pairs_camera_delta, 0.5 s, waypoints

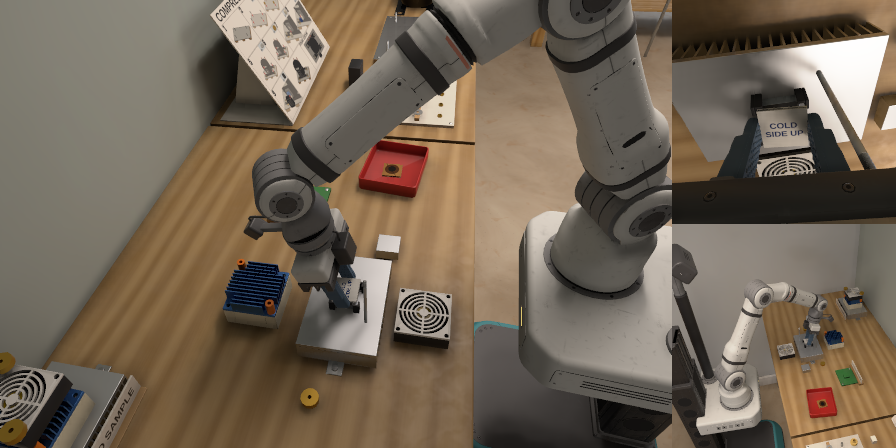R 13 97 725, 34 64 68, 20 -76 61, 39. Camera 650, -6 -70 -71

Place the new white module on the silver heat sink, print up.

position x=+1 y=+5 z=+5 rotation rx=-4.1 ry=-4.4 rz=+4.8 grip=-8
